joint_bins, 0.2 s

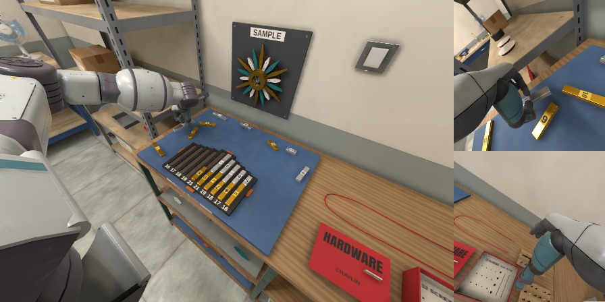R joints 14 90 19 130 -106 72 -138, 557 -414 320, 0 0 -100, 100 0 0, 119, tips 21 -14 152, 30 130 154, 6 130 155. L joints 109 78 -109 93 51 -79 110, 625 715 63, 0 1 -100, -10 -99 -1, 4, tips 24 -40 133, 27 -74 136, 9 -54 84. Torso joints 499. Base. Head 39 44. Camera 168 51 620, 56 45 -70, 63 -78 0

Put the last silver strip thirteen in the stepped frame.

128 129 128 128 128 127 128 255 128 128 128 128 128 128 128 128 128 128 136 130 142 119 139 108 0 128 128 128 128 128 128 128 128 126 128 128 128 128 128 128
